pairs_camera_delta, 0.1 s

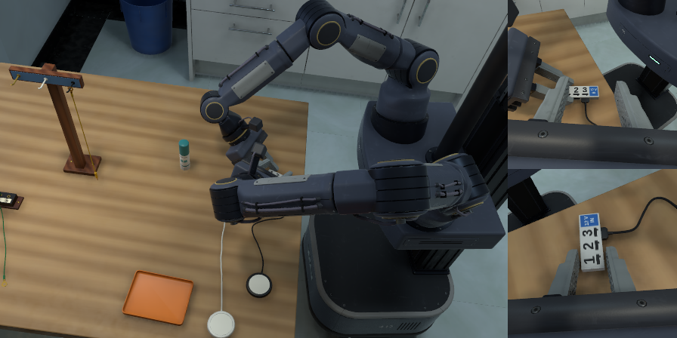R 41 8 1258, 61 71 35, -46 68 -57, 30. L 52 3 1127, 44 -25 86, 84 46 -29, 50. Camera 1009, 7 -61 -79

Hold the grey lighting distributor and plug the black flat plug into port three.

R: position x=+0 y=+0 z=+1 rotation rx=-0.1 ry=-0.1 rz=+0.1 grip=+11 | L: position x=+0 y=+0 z=+0 rotation rx=-0.1 ry=+0.0 rz=+0.1
